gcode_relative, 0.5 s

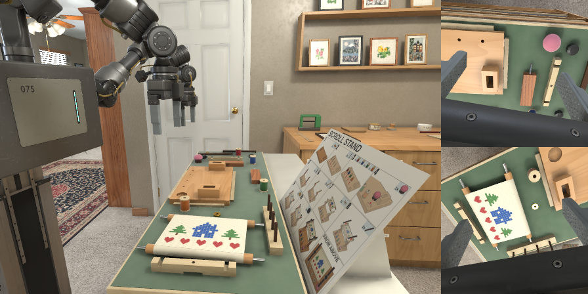R 453 51 296, 0 0 -100, 0 100 0, 110. L 335 487 244, 0 0 -100, 0 100 0, 110. Base. Camera 754 -547 399, -24 94 -24, 97 25 -1

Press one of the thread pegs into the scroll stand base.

T1 G91 G1 X-0.1 Y1.1 Z-0.4
T2 G91 G1 X-1.4 Y1.0 Z0.2
M100 (base) 44.7 4.9 12.6
